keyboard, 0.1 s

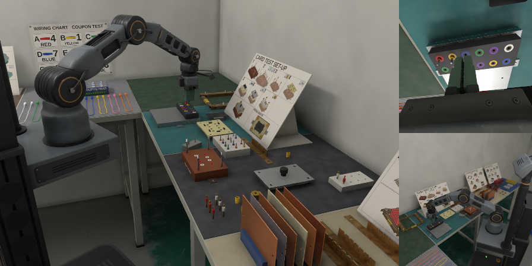R -47 473 1477, -1 100 0, 30 1 -95, 2. Base. Camera 557, 0 40 92, 100 1 0

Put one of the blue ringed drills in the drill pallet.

> f2 x2
